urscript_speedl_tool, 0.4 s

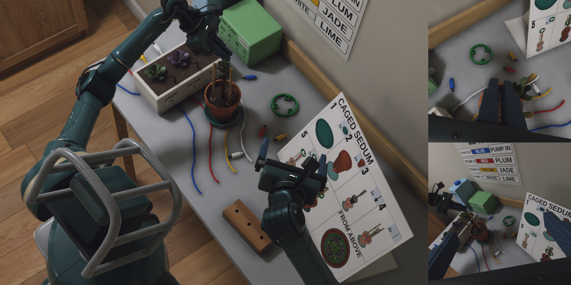R 192 1127 622, 20 40 89, 96 11 -26, 110. L 67 1370 1057, 66 72 -21, -31 1 -95, 6. Base. Camera 1623, 2 87 50, 100 -2 0

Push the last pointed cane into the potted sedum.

speedl(in_tool([0.000, 0.000, 0.000, 0.00, 0.00, 0.00]), a=5) # right
rq_move(0) # right
speedl(in_tool([0.010, -0.003, -0.009, 0.01, 0.00, 0.01]), a=5) # left
rq_move(206) # left
set_base([0.000, 0.000, 0.000])
